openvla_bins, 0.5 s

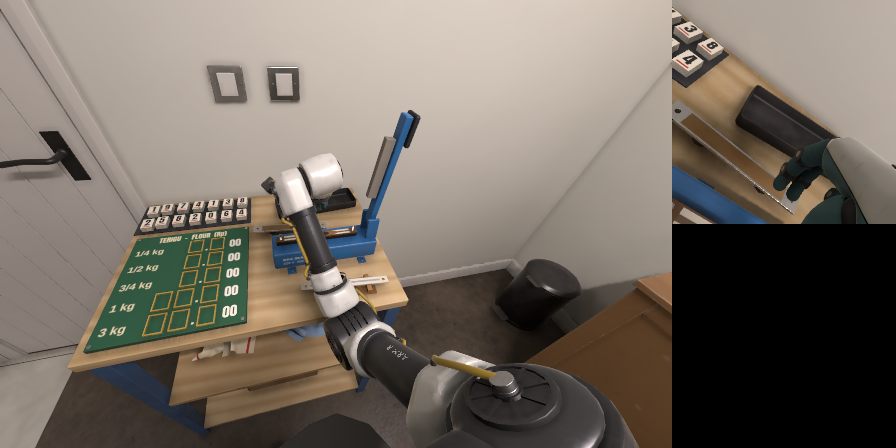R -73 -11 681, -5 76 64, -21 -64 74, 46, tips 15 16 125, 24 78 125, 6 77 125, -10 40 66, -21 39 59. Base. Head -35 37. Camera 555, 5 -74 -67

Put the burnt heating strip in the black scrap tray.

140 137 117 133 124 126 122 128 128 128 128 128 128 128 128 128 128 128 128 128 128 128 128 128 128 128 128
